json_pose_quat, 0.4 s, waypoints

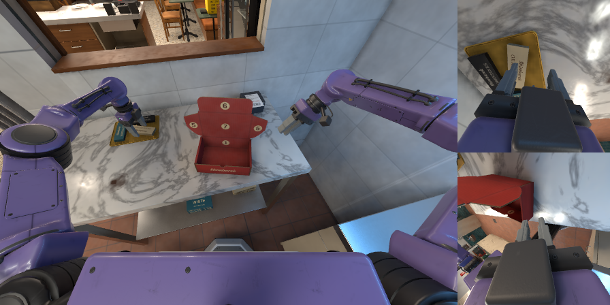R 534 -216 173, -10 56 -82, 14 -81 -57, 21. L 640 434 70, 0 0 -100, -99 16 0, 63. Base. Head 0 55. Camera 121 0 612, 57 0 -82, 0 -100 0
{"right": {"position": [0.534, -0.216, 0.173], "rotation": [0.298, -0.951, -0.082, 0.027], "gripper": 0.021}, "left": {"position": [0.640, 0.434, 0.070], "rotation": [0.001, -0.648, 0.761, 0.001], "gripper": 0.063}, "base": [0.000, 0.000, 0.000], "head": [-0.001, 0.961]}

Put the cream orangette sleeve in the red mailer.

{"right": {"position": [0.525, -0.196, 0.173], "rotation": [0.297, -0.949, -0.099, 0.033]}, "left": {"position": [0.606, 0.459, 0.070], "rotation": [0.001, -0.663, 0.748, 0.001]}, "base": [0.013, 0.000, -0.049]}
